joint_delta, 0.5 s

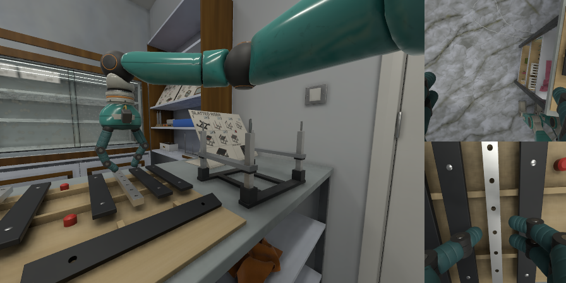R joints 103 51 -73 73 94 -91 -41, 593 -178 91, 1 0 -100, 8 100 0, 29, tips 0 -23 145, 12 23 147, -12 23 147. L joints 147 22 105 74 67 95 -155, 510 464 355, 26 0 -97, -1 -100 0, 126, tips 0 75 145, 12 -74 147, -12 -74 147. Torso joints 441. Base. Head -46 6. Camera 168 -66 184, 69 -71 -10, -72 -70 0

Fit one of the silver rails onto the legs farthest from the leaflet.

R458490494501473539498501t500500500i500500500m500500500 B500500500 E500501
